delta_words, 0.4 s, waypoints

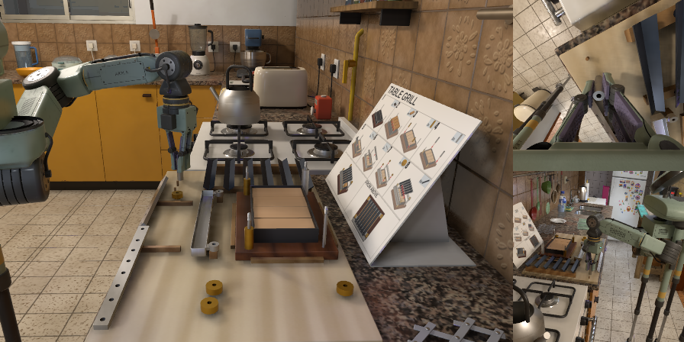R -194 348 1021, 0 100 0, 92 0 -40, 13. Base. Camera 401, 0 34 94, 100 -1 0

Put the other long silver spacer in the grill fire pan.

R right 3 up 23 near 3 tipaway 0 close 6 B500500500
